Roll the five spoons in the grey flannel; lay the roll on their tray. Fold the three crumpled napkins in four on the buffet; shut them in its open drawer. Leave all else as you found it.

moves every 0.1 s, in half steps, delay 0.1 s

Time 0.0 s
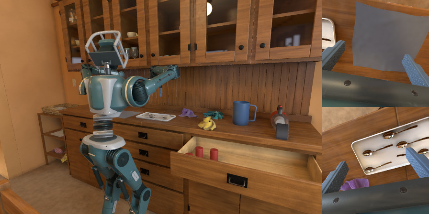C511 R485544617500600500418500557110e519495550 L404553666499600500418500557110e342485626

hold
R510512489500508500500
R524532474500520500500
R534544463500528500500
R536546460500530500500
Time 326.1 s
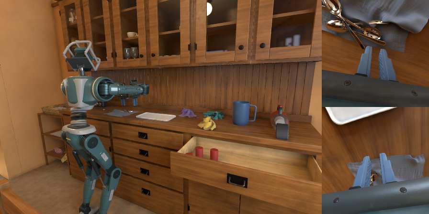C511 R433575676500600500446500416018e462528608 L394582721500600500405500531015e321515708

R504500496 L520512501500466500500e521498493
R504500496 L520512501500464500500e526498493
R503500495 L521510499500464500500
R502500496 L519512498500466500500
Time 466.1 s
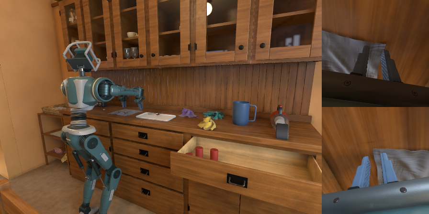C511 R443590709517596524453529416025e450535623 L389591743500600500557500582028e324521707

R467474468487500509500 L445466472e427464512
R461472462484500510500 L437462469
R461470462484500510500 L437462469500498500500
R464472464486500511500 L439466469
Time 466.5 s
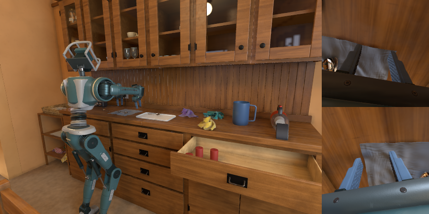C511 R437584703510598515452518414050e451532622 L378583738500600500557500582050e309514710

R469476469487500509500 L439474474
R472482475489500508500 L439488478
R474486480490500506500 L440496481
R478488482493500505500 L444500483
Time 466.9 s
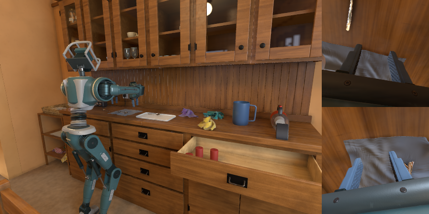C511 R430579696503600505451506413050e451530622 L365578732500600501556499583050e293511709

R481490484494500504500 L454500486e452494489
R487492487495500502500 L462500487
R488494492496500503500 L473500491
R493496496 L482502495
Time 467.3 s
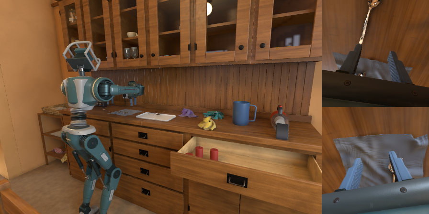C511 R425577693501600501451501413050e451530622 L354577728501600500556499583050e282511707

hold
R500500500
L500500500
hold
R500500500500500500493 L500500500500500500497
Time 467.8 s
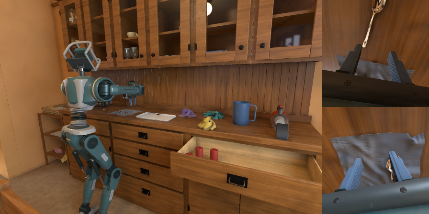C511 R424576692500600500451500413050e451530622 L352578728500600500556500583050e280511707

R506502496 L497502501500500500497
R514502494500500500493 L497502501500502500497
R525502490500500500493 L496504500
R535502484500500500493 L493504501500502500497
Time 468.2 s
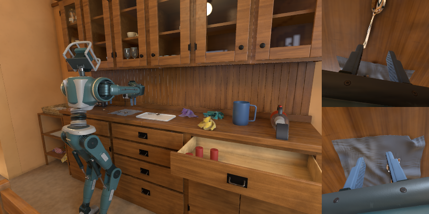C511 R426576691500600500451500413036e452530621 L351578728500600500557500582045e280511707

R547504479500500500493 L488508501500502500500
R556506472500500500493 L488508501500504500497
R568508467500500500493 L486510502500506500500
R576508464500500500493 L484510501500506500497
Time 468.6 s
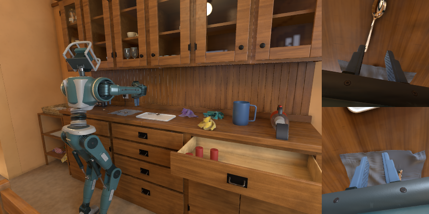C511 R437577686500600500451500413022e457530615 L349579728500600500559500581039e278512706

R583508464500500500495 L481512502499504502500
R581508463 L483512503500504500497
R581508463 L483512503500506500500
R579506464 L484510501500506500497
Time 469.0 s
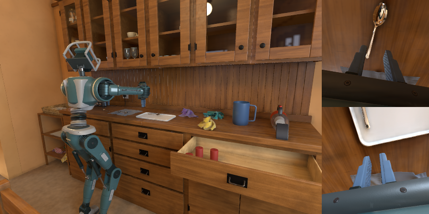C511 R455579678500600500451500413017e464531605 L345582729500600500562500579033e275513706

R572506469 L484510501500504500500
R563506473 L486510502500504500497
R549504478 L490508502
R539504481 L493506501500502500497
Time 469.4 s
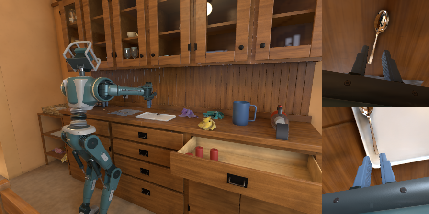C511 R470580671500600500451500413017e468531597 L342584729500600500564500576027e272515705

R525512486 L496508500
R516520490 L497514501500500500497
R513526493 L499516502
R512526495 L500516500500500500496
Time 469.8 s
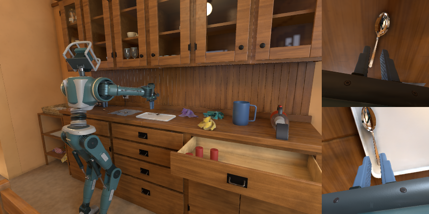C511 R475584668500600500451500413017e469532594 L341586729500600500565500576021e272516704

R510524494 L500516500
R508522493 L500516500
R507518495 L500514500
R507514495 L500510500
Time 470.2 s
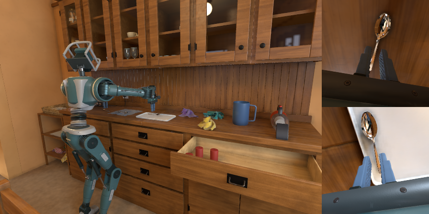C511 R477589667500600500451500413017e469534592 L341590729500600500565500576017e272517705

R504508497
hold
hold
R502504501500502500500 L501504498
R503508499 L501510498
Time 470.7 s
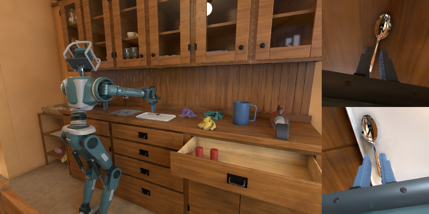C511 R478590666500600500451500413017e469535592 L341591729500600500565500576017e272517705

R501512498 L501514498
R501514498 L503514499
R503514499 L503514499e510496503
R504514497e501502498 L503514499e507496504
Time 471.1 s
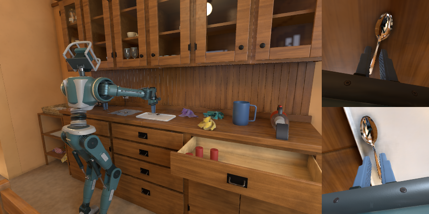C511 R478592666500600500450500413017e469536592 L341593729500600500565500576017e273518705

R504510497 L503510499
R503506499 L501508498
R500508500
L500502500
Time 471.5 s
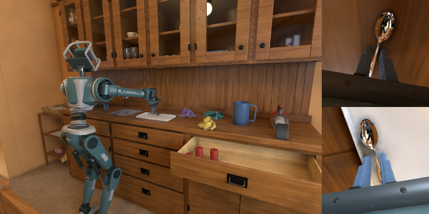C511 R479595666500600500450500413017e469536591 L342596728500600500565500576017e274518705

hold
hold
R498500499500502500495 L500500500500500500495
hold
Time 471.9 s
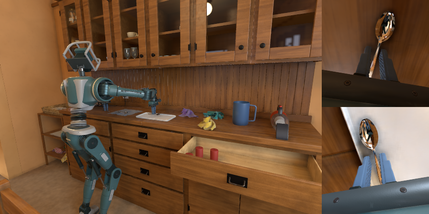C511 R479595666500600500450500414017e469536591 L342596728500600500565500576016e274518705

R500500500500500500495 L500500500500500500497
R500500500500500500497
R500500500500500500497 L500500500500500500497
hold
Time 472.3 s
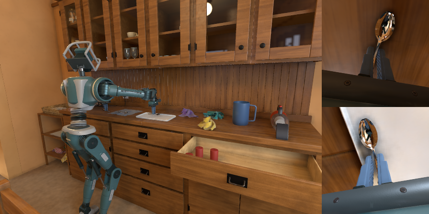C511 R478595666500600500449500414006e469536591 L342596728500600500565500576006e274518705

R500500500500500500497
hold
hold
R500500500500500500505
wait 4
R500494500 L500496500
R500488500 L500490500
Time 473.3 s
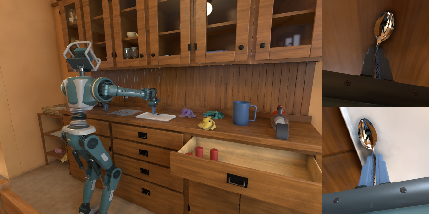C511 R478595666500600500449500414005e469536591 L342596728500600500565500576005e274518705

R500480500 L500482500
R500474500 L500478500
R500470500 L500476500
R498474499 L504478497
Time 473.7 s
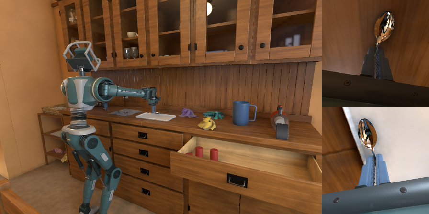C511 R478591666500600500449500414005e469535591 L342593728500600500565500576005e273517705

R492482503 L515486492
R486490506 L529492483
R479494507 L539494475
R474494507 L548494471
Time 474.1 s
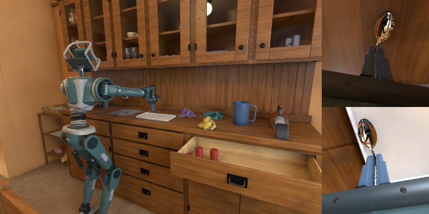C511 R477587666500600500449500414005e469533591 L345589727500600500565500576005e275516706

R469492509 L557492466
R463490511 L565492459e558486514
R463490511 L569490456
R461488512 L572488455
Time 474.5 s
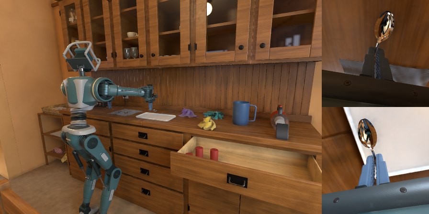C511 R470585668500600500449500414005e469533593 L357588719500600500565500576005e285514708

R461488512 L572490455
R461490512 L573492458
R463492511 L564492461
R463492511 L558492464e557488497
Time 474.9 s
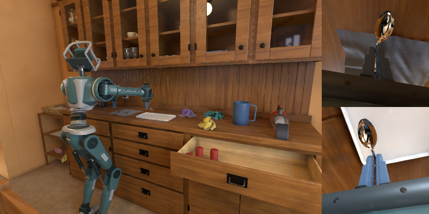C511 R462583671500600500449500414005e468533596 L373586710500600500565500576005e300513710

R454494511 L547498468
R443498511 L539502472500498500500
R438500511 L534504477
R443500511 L530504480
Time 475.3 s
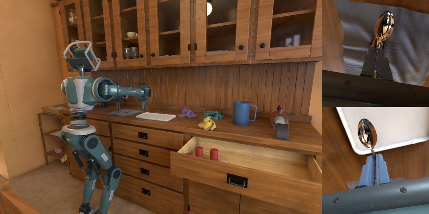C511 R452582673500600500449500414005e466533600 L383585702500600500564500576005e311512709

R453500508 L525504481500498500500
R463500506 L521502486
R473500504 L513500491
R485500504 L507500495
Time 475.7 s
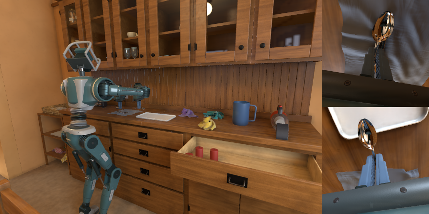C511 R441582675500600500449500414005e464533604 L389586698500600500563500577005e317513708

R493500501 L504500497
R497500501 L503500499
hold
hold
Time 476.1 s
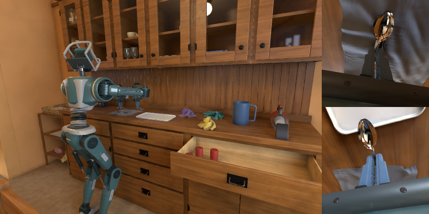C511 R439582676500600500449500414005e463534605 L390586698500600500563500577005e318513708

L500504500
L503508499500498500500
L504512497500496500500
L504516496500494500500
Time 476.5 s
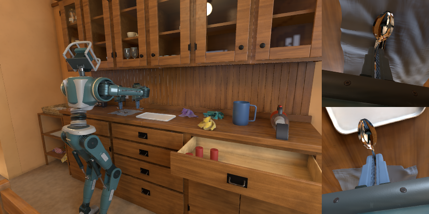C511 R439582676500600500449500414005e463534605 L391587697500600500563500578005e318514708

L504518496500494500500
L504518497500494500500
L504514497
L503510499500498500500
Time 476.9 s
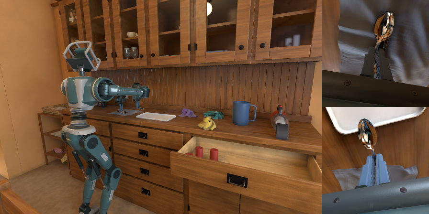C511 R439582676500600500449500414005e463534605 L392591697500600500559500581005e320515708

hold
L500502500
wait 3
L500502500
L500506500
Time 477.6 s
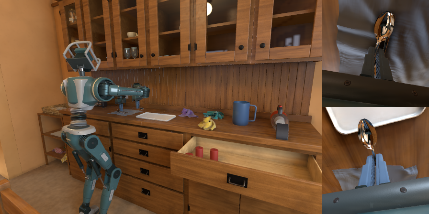C511 R439582676500600500449500414005e463534605 L392592697500600500559500581005e320516708

L500506500
L501506498
L501506498501500498500
L500506500
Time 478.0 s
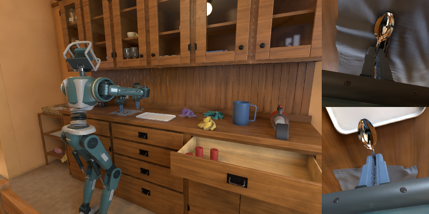C511 R439582676500600500449500414005e463534605 L392593696500600500559500581005e321517708

L500506500
L500500500
hold
hold
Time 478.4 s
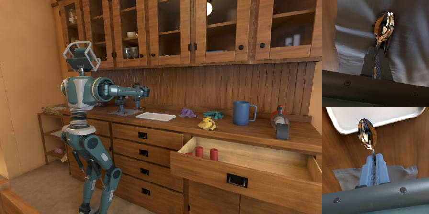C511 R439582676500600500449500414005e463534605 L392593696500600500559499581005e321517708

hold
hold
hold
hold
L500500500500500500510
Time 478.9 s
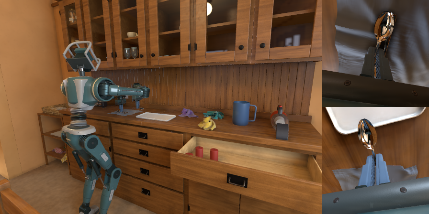C511 R439582676500600500449500414005e463534605 L392593696501600500559500581005e321517708

hold
hold
hold
hold
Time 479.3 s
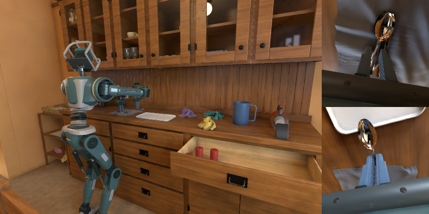C511 R439582676500600500449500414005e463534605 L392593696501600500559500581015e321517708

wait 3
R497500501 L500494500
R496500503 L500488500
R493500505 L500480500
R490500506 L500474500
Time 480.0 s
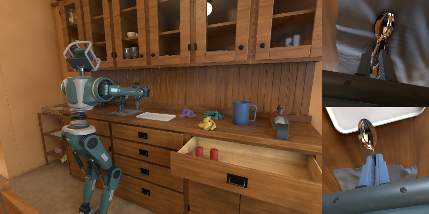C511 R438582676500600500449500414005e463534605 L392592696501600500559499581015e320517708

R490500506 L500470500
R489500508 L497470501500500500540
R484500510 L491478504500502500540
R479500512 L485486508500504500537
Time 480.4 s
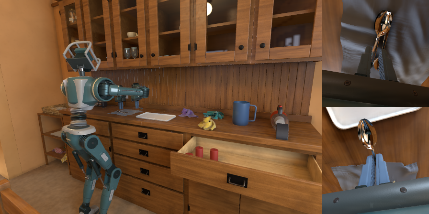C511 R436582677500600500449500414005e462534607 L392586696501600500559499581019e319514708

R470500516 L475492514500508500500
R460500522500502500500 L465494520500512500500
R448502528 L453494526499514502500
R438502534500502500500 L445492528499516502500e446490504
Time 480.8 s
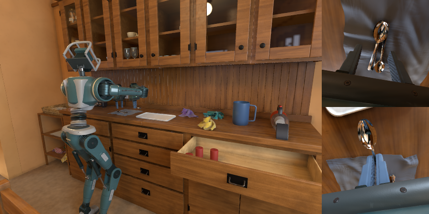C511 R430582681500600500449500414005e459534612 L387584699501600500564499577055e313513709

R434502538 L442492531500520500500
R432502537500502500500 L438492534500520500500
R434504534 L441492533500518500500
R442504531501502498500 L448492528502516501500
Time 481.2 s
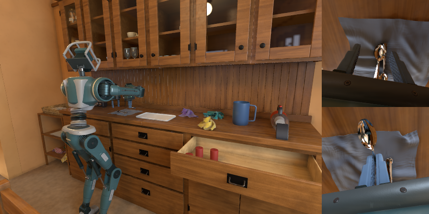C511 R416583689500600500448499415005e450534623 L374582706500600500574500568056e300512710

R451502527 L458494521501514503500
R460502522 L464496518499512502500
R470506519 L474498512500512500500
R475512514 L481498506500512500500
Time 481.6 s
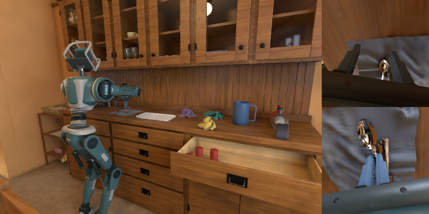C511 R405583695501600500447500415005e442534630 L364581711500600500581500559056e291513709

R479516512 L485500504500514500500
R479516512 L486500502500514500500e490496497
R478516513 L486500502500514500500e488492496
R479516514 L486500502500512500500e490498497
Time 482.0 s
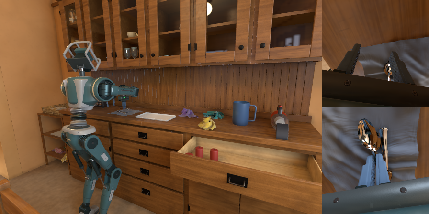C511 R400586698501600500447500415005e437535633 L361581712500600500586500551056e287513709

R484512510 L488500501500510500500
R488506505 L491500500500506500500
R496504503
hold
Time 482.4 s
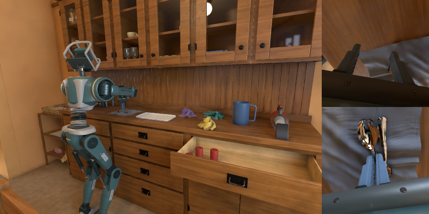C511 R396589700501600500447500415005e433536635 L358581713500600500590500544056e284512708

R500500500
hold
R500500500499502502500
R500504500499504502500
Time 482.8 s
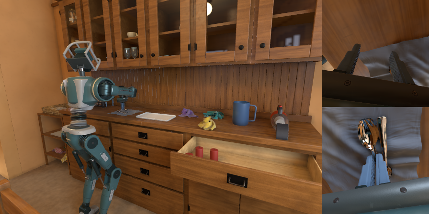C511 R396589700500600500447500415005e433536635 L358581713500600500590500544056e284512708

R498508499500506500500
R497512501500510500500
R496512503500512500500
R499512502500510500500
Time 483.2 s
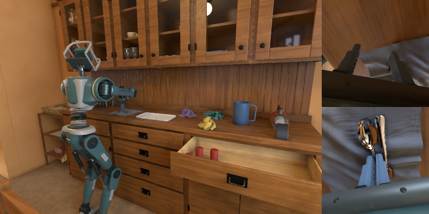C511 R396591700500600500442499419005e433537635 L358580713500600500590500544056e284512708

R499510502502506501500
R500506500500504500500
R500502500500502500500
L499500502500502500500
